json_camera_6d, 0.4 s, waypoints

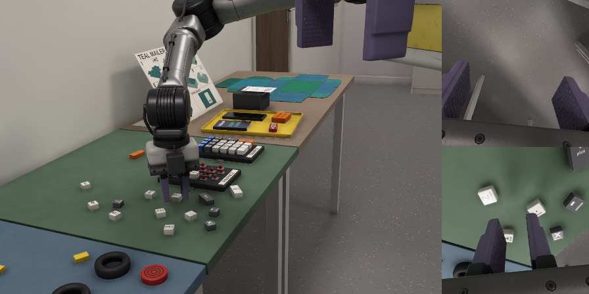R -91 89 917, 3 94 33, 97 -11 22, 26. L 118 -101 432, 4 94 33, -38 -29 88, 94. Camera 1207, -4 -94 -33
{"right": {"position": [-0.091, 0.089, 0.917], "rotation": [-0.242, -0.317, 0.917, 0.970, -0.109, 0.218], "gripper": 0.026}, "left": {"position": [0.118, -0.101, 0.432], "rotation": [-0.924, 0.157, -0.349, -0.381, -0.294, 0.877], "gripper": 0.094}}

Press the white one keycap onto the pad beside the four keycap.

{"right": {"position": [-0.099, 0.131, 0.875], "rotation": [0.045, -0.331, 0.943, 0.999, -0.014, -0.053], "gripper": 0.026}, "left": {"position": [0.118, -0.101, 0.432], "rotation": [-0.924, 0.157, -0.348, -0.381, -0.295, 0.877], "gripper": 0.094}}
